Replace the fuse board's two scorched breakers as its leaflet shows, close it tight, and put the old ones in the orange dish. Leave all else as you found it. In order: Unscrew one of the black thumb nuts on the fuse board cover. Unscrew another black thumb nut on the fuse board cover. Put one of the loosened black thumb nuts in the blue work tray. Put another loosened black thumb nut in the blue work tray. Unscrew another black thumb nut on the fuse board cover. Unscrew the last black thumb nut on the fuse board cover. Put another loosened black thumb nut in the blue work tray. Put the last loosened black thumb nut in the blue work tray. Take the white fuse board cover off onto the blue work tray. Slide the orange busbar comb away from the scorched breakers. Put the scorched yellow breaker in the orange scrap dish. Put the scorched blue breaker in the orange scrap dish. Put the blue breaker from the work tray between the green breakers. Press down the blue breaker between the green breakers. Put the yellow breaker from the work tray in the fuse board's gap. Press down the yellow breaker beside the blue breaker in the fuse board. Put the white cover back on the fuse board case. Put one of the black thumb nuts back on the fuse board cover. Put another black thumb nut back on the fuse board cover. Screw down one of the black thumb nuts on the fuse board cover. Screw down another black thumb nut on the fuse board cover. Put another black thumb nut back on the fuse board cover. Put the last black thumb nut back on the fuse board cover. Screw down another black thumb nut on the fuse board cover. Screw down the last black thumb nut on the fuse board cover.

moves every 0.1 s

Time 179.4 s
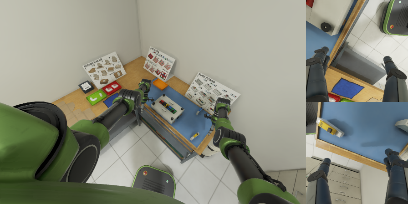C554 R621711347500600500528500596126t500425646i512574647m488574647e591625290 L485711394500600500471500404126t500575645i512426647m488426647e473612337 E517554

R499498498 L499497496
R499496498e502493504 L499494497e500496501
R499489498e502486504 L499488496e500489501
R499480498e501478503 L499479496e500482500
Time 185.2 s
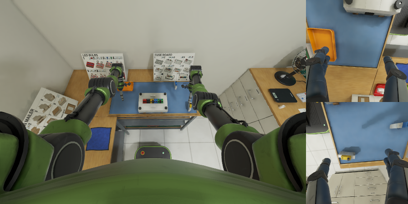C563 R582709379500600500499500600126t500425646i512574647m488574647e571623315 L438709383500600500501500400126t500575645i512426647m488426647e444609325 E500563

R494500497498509500500t500506500i500494500m500494500 L504498493500510500500t500494500i500506500m500506500
R489501496496517499500t500512500i500488500m500488500 L508499490500520500500t500488500i500512500m500512500
R484501495495525499500t500511500i500489500m500489500 L512501486500528500500t500488500i500512500m500512500
R482501494495529499500t500511499i500490499m500490499 L513501485500532500500t500489500i500511500m500511500
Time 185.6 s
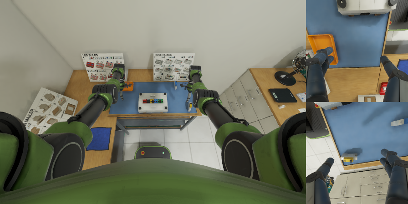C563 R580709378501600497512503599110t500436646i512563647m488563647e571620318 L440709382501600500485500401110t500564646i512437647m488437647e447618319 E500563

R481501493496531499500t500511499i500489499m500489499 L513501485500534500500t500489500i500511500m500511500
R481501493496532499500t500511500i500489500m500489500 L513501485500535500500t500489500i500511500m500511500
R480501492497532499500t500512500i500488500m500488500 L513502486500535500500t500489500i500511500m500511500
R480501492498532500500t500513500i500487500m500487500 L514502486500535501500t500489500i500511500m500511500
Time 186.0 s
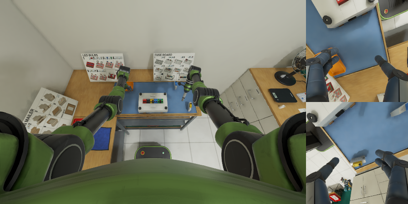C563 R574710377500600492545507589084t500449646i512550647m488550647e571619319 L444710378501600500450500413084t500551646i512450647m488450647e451628310 E500563

R480501491498531500500t500512500i500488500m500488500 L514502487500535501500t500489500i500511500m500511500
R480502490499531500500t500512500i500488500m500488500 L513503487500535501500t500489500i500511500m500511500
R480502488500530499500t500512500i500488500m500488500 L513503487500535500500t500489500i500512500m500512500
R480502487502530499500t500512500i500488500m500488500 L513503487500535500500t500488500i500512500m500512500
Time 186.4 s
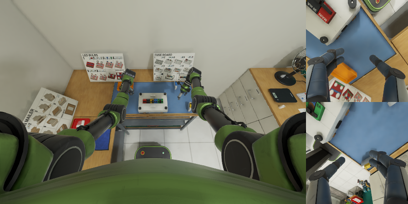C563 R568711375499600491572507569054t500464646i512535647m488535647e570628311 L448711374500600500422500438057t500538646i512463647m488463647e455635301 E500563

R480502486503529499500t500505499i500497499m500497499 L513502486500535500500t500497499i500503499m500503499
R480501485504529499500t500518495i500486497m500486497 L513502486501535500500t500482495i500514497m500514497
R480502485503528499500t500503500i500498500m500498500 L513502487501535500500t500495500i500505500m500505500
R480502486503528499500t500516495i500487497m500487497 L513503487501535500500t500484496i500512498m500512498
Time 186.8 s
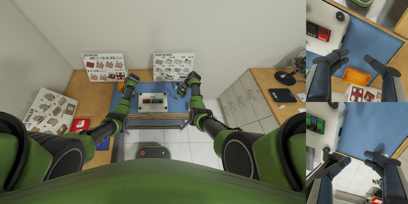C563 R562712371498600495590504544028t500479643i512524645m488524645e568638298 L452712371501600500404501471031t500524644i512475645m488475645e457641291 E500563

R480502487503528499500t500494502i500502501m500502501 L513503488500535500500t500504502i500499501m500499501
R480503487503529499500 L513503487500535500500
R479503487502529499500t500491503 L513503488500535501500t500507502
R479503487502529499500i500503501m500503501 L513503487501535500500
